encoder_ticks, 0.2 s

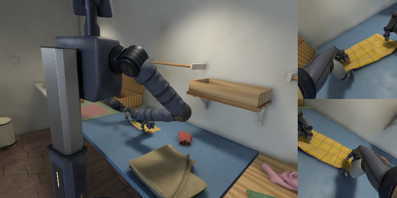R joints 36 35 -96 110 -18 -80 116, 421 -93 29, 26 14 -96, 94 -27 21, 22, tips 15 21 124, 15 73 125, 7 44 74, -10 40 66, -21 40 58. L joints 56 39 -110 102 -15 -42 110, 469 74 29, 14 -26 -95, -94 27 -21, 37, tips 15 -21 124, 21 -73 125, 4 -73 125, -13 -73 121, -27 -74 109. Torso joints 816. Base. Camera -486 -649 556, 82 50 -27, 53 -84 5
2458,2448,960,3299,1849,1140,3373,22,15,21,124,15,73,125,7,44,74,-10,40,66,-21,40,58,2683,2496,793,3212,1882,1573,3304,37,15,-21,124,21,-73,125,4,-73,125,-13,-73,121,-27,-74,109,816,0,0,2048

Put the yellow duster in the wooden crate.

2458,2449,961,3302,1848,1139,3373,22,15,20,124,15,73,125,6,43,74,-10,40,66,-21,40,58,2684,2498,793,3215,1883,1572,3303,37,15,-20,124,21,-72,125,4,-72,125,-13,-73,121,-27,-75,109,816,0,0,2048
